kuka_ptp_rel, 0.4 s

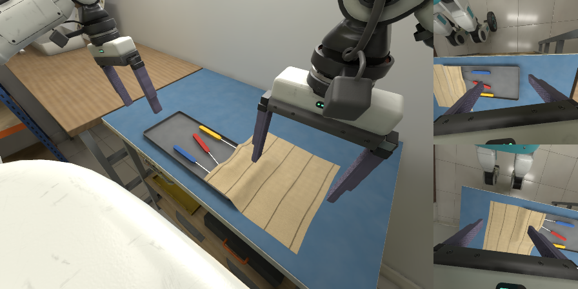R joints 108 4 -84 91 -72 96 -91, 369 54 962, 0 0 -100, 0 100 0, 128. L joints 66 91 -48 96 104 -103 12, 366 489 933, 6 -20 -98, -4 98 -21, 128. Torso joints 259. Base. Camera 135 48 1230, 56 41 -72, 60 -80 0

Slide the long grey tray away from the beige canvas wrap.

R: PTP_REL {A1 0.58, A2 -0.01, A3 -0.39, A4 -0.11, A5 0.54, A6 -0.32, A7 -0.17}
L: PTP_REL {A1 26.19, A2 -8.31, A3 -27.66, A4 -7.06, A5 -6.43, A6 -1.47, A7 -3.85}
SET_torso({t1 -1.3})
